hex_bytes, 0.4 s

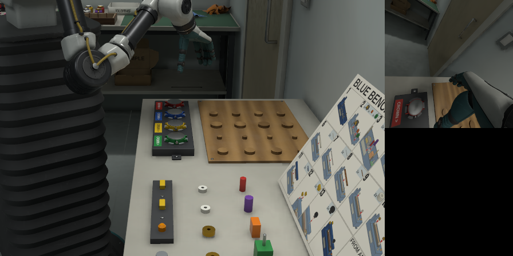R 6 404 1430, 0 100 0, 57 0 82, 96, tips 15 -12 123, 21 106 124, 4 106 126, -12 107 121, -28 103 103. Base. Camera 551, 1 39 92, 100 -2 0

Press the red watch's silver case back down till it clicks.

done
